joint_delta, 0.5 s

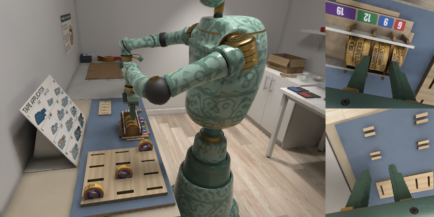R joints 65 66 -67 106 112 -109 70, 431 -365 175, -1 -1 -100, -4 100 -1, 30. L joints 73 12 -88 92 102 -107 117, 418 -2 116, 1 1 -100, -5 100 1, 33. Torso joints 382. Base. Camera 448 947 602, -17 -89 -43, -99 17 4

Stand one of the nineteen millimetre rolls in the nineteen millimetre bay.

R501500500501501499501500 L473706502694477510486500 B500500500
